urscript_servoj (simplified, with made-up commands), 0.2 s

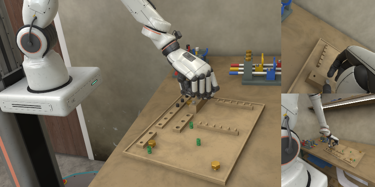R joints -17 22 125 -95 23 112, 600 104 41, 0 0 -100, 95 -30 0, 9, tips 24 45 154, 25 89 157, 8 62 105, -14 57 94, -30 55 85. Torso joints 546. Base. Camera 798 -847 541, -36 83 -42, 93 34 -13
servoj([-0.2923, 0.3897, 2.1885, -1.6655, 0.3950, 1.9631])
rq_move(237)
set_thumb([0.024, 0.045, 0.154])
set_index([0.025, 0.089, 0.157])
set_middle([0.008, 0.062, 0.105])
set_ring([-0.014, 0.057, 0.094])
set_little([-0.030, 0.055, 0.085])
set_torso([0.546])
set_base([0.000, 0.000, 0.0000])

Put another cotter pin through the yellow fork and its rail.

rq_move(249)
set_thumb([0.024, 0.050, 0.154])
set_index([0.025, 0.083, 0.156])
set_middle([0.008, 0.062, 0.106])
set_little([-0.029, 0.056, 0.084])
